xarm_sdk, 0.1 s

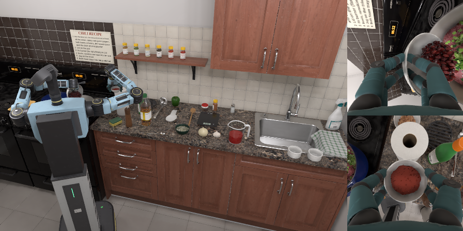R 470 -371 279, 41 -11 -91, -25 -97 0, 70, tips 19 -41 131, 19 45 131, -19 44 131, -19 -42 131. L 632 -40 282, 90 10 -42, -41 -9 -91, 0, tips 18 8 130, 19 -5 130, -19 -8 129, -19 6 130. Base. Camera -1511 -342 1161, 83 -22 -51, -25 -97 0
right.set_servo_cartesian([470.3, -371.5, 278.8, 180.0, -24.9, -14.7])
right.set_gripper_position(529)
right.move_thumb(18.6, -41.1, 130.6)
right.move_index(18.6, 44.6, 131.1)
right.move_middle(-18.6, 44.1, 130.8)
right.move_ring(-18.6, -41.5, 131.2)
left.set_servo_cartesian([631.6, -40.3, 282.2, -114.6, -2.3, -82.4])
left.set_gripper_position(0)
left.move_thumb(17.9, 7.9, 130.2)
left.move_index(18.6, -4.9, 129.7)
left.move_middle(-18.6, -7.6, 129.3)
left.move_ring(-18.6, 6.1, 130.2)
base.move(0.0, 0.0, 0.0)

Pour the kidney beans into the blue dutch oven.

right.set_servo_cartesian([469.9, -371.3, 279.3, 179.9, -25.0, -14.6])
right.set_gripper_position(418)
right.move_thumb(18.5, -13.0, 126.3)
right.move_index(22.6, -0.4, 119.1)
right.move_middle(-14.6, 0.1, 118.8)
right.move_ring(-14.6, 1.5, 119.2)
left.set_servo_cartesian([612.5, -53.0, 278.8, -106.8, 2.2, -86.0])
left.move_thumb(18.2, -16.6, 115.3)
left.move_index(18.6, 28.4, 104.4)
left.move_middle(-18.6, 25.8, 104.8)
left.move_ring(-18.6, -29.2, 103.0)
base.move(-0.1, 0.0, 0.0)
